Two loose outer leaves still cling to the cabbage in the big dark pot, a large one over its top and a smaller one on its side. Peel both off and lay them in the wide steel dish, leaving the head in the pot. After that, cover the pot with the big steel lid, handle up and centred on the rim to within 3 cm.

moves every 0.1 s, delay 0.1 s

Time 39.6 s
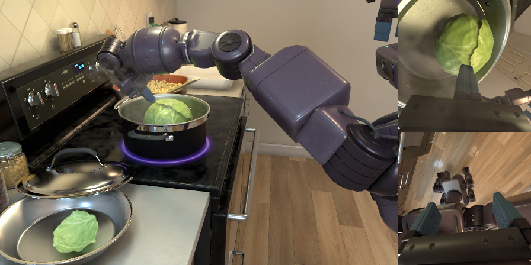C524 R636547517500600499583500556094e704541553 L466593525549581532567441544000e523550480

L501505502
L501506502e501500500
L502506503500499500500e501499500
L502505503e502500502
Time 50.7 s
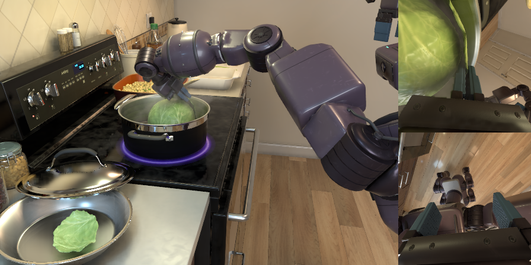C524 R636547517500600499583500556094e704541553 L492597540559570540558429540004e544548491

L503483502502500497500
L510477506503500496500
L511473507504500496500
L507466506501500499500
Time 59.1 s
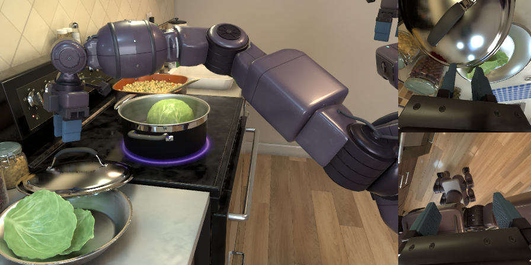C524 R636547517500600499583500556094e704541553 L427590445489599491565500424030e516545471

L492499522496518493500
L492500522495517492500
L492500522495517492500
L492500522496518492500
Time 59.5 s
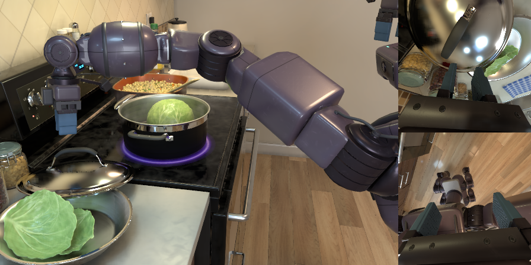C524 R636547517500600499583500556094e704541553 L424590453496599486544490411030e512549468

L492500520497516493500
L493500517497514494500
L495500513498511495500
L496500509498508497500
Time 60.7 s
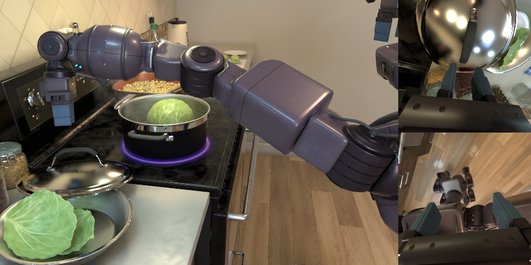C524 R636547517500600499583500556094e704541553 L420590464503598479513479403030e504556462

L508522495500503500500e512498516
L508524494500503500500
L508524494500503500500
L506522495
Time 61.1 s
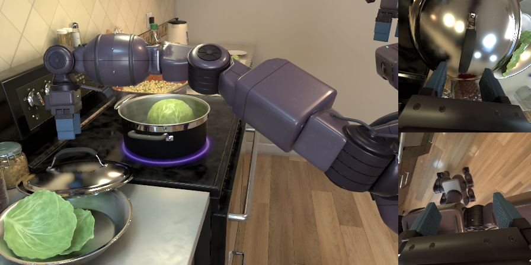C524 R636547517500600499583500556094e704541553 L423598462503598479510479403060e508556468

L504520496499502500500
L502517496
L502516496500500500500
L501514497
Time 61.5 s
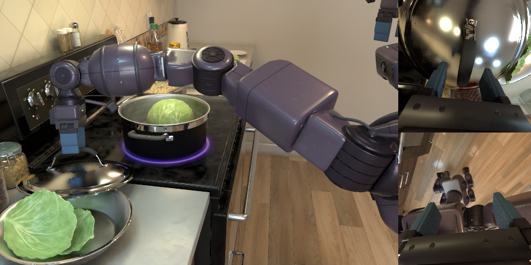C524 R636547517500600499583500556094e704541553 L425606460502598478507478403060e510558471

L501513497
hold
L500503499
hold
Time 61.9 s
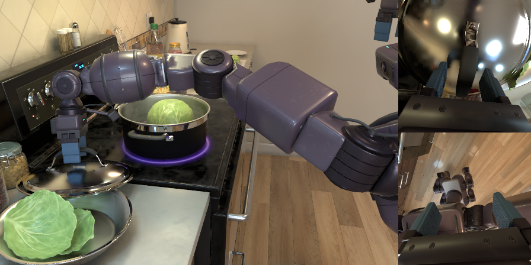C524 R636547517500600499583500556094e704541553 L425611459503598479507479403060e510560472

hold
hold
L500500500500500500460
L500500500500500500460
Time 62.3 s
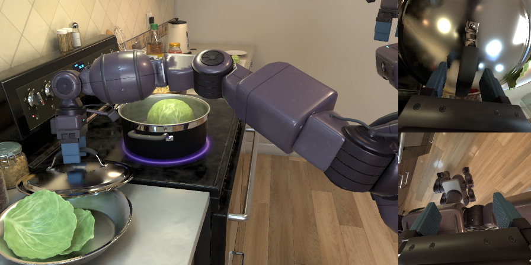C524 R636547517500600499583500556094e704541553 L425611459503598479507479403060e510560472

L500500500500500500460
hold
hold
L500500500500500500460
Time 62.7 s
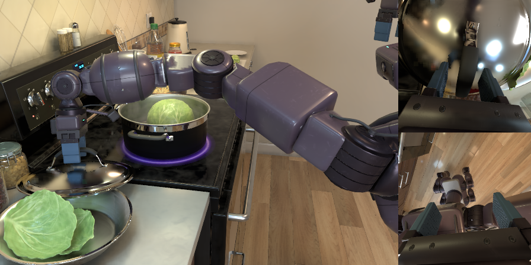C524 R636547517500600499583500556094e704541553 L425611459503598479507479403049e510560472

L500499500500500500466
hold
hold
hold
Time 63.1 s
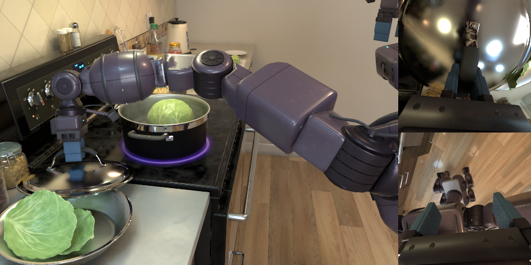C524 R636547517500600499583500556094e704541553 L425611459503598479507479403023e510560472

hold
hold
L500490500
L500479500
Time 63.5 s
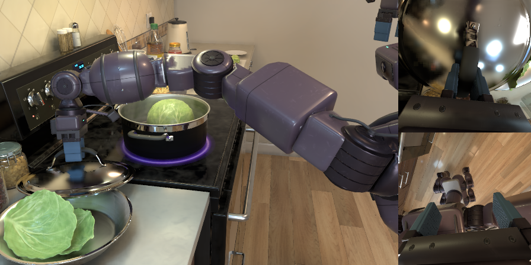C524 R636547517500600499583500556094e704541553 L425611459503598479507479403023e510560472

L501467501
L503461503501500500500
L504456507505500501500
L507453512510500501500
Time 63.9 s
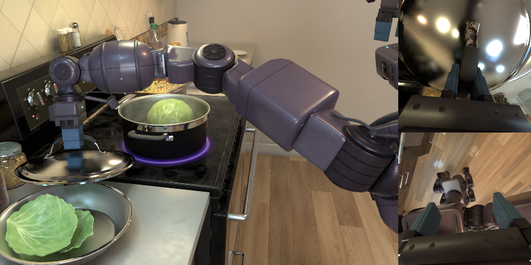C524 R636547517500600499583500556094e704541553 L425601460503598480507479402023e511555471

L513451521514500502500e515462493
L520453530515500502500e521463498
L527467540e528473509
L532482545503500500500e531486519
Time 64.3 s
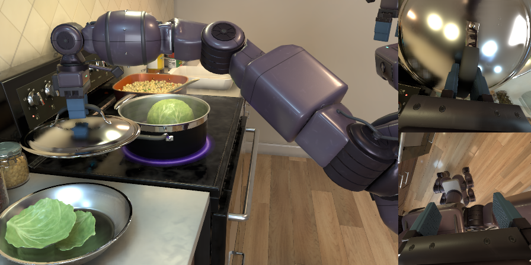C524 R636547517500600499583500556094e704541553 L430582467501600497508497400023e516542468

L535494549
L536497549
L537497549
L537497549
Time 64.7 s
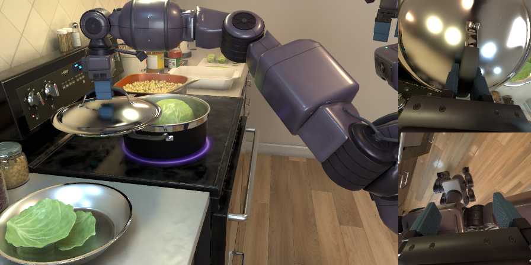C524 R636547517500600499583500556094e704542553 L443578486500600499508499400023e529539477

L536498549500501500500
L535499549
L536498548e527503514
L536498548e524503512
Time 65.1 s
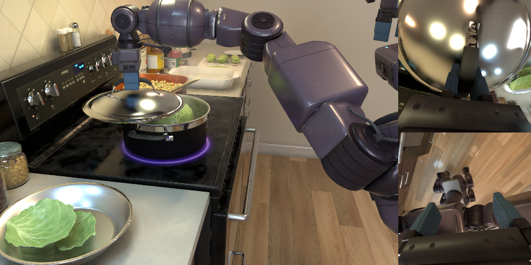C524 R636547517500600499583500556094e704542553 L457578505500600499508499400023e541540485

L534498544e521505511
L529502539e517508510
L521508530e512507508
L514511519e509507506
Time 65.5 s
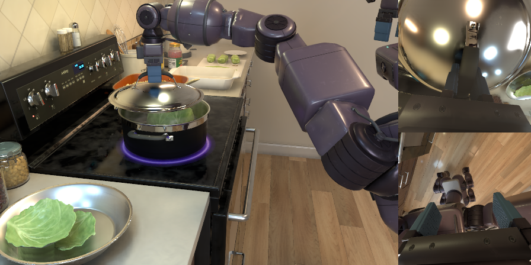C524 R636547517500600499583500556094e704541553 L471578523500600499508499400023e550542490

L507515509e506507505
L503518503e504507505
L501518500e503507504
L500512499e502505503
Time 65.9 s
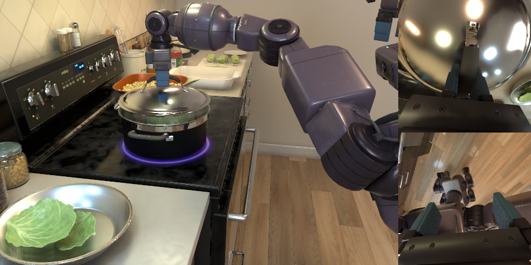C524 R636547517500600499583500556094e704542553 L475584529500600500507500400023e553545493

L500506499e501502501
L500505499
L500505500
hold
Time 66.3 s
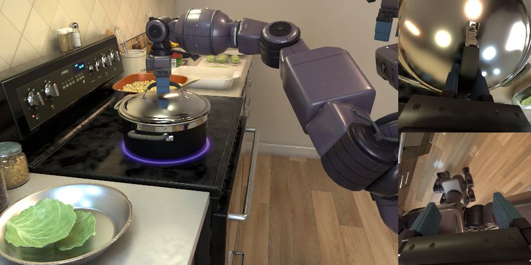C524 R636547517500600499583500556094e704541553 L475588528500600501507501400023e554546493

hold
hold
L500499500500500500500
hold
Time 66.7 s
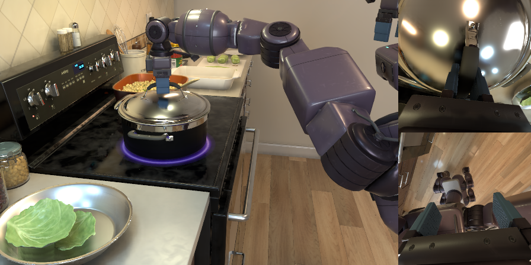C524 R636547517500600499583500556094e704542553 L475588528500600500508500400023e554547493

hold
hold
L500498500
hold
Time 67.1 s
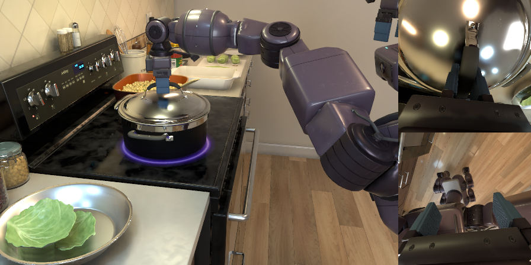C524 R636547517500600499583500556094e704542553 L475588528500600500508500400023e554547494

hold
hold
L500498500500500500538
L500500500
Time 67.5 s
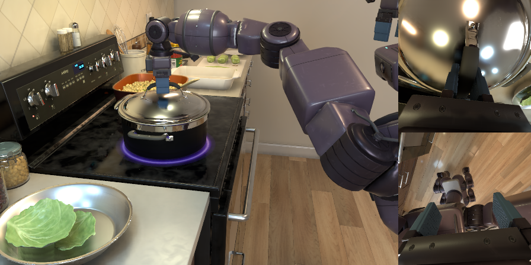C524 R636547517500600499583500556094e704542553 L475588528500600500508500400023e554547494

hold
hold
hold
hold
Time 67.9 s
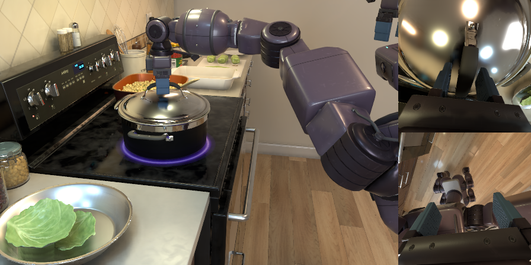C524 R636547517500600499583500556094e704542553 L475588528500600501508501400052e554546493

hold
hold
hold
L500496500
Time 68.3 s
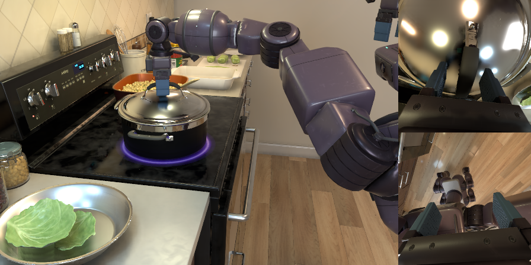C524 R636547517500600499583500556094e704542553 L475588528500600500508500400061e554547494

L500490500499500500500
L500477497
L500465492
L498462479
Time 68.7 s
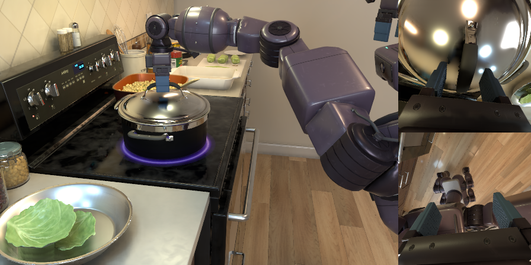C524 R636547517500600499583500556094e704542553 L475584528500600499507499400061e553545493

L497467465
L495475453
L495480448e509475487
L495484448e507483491
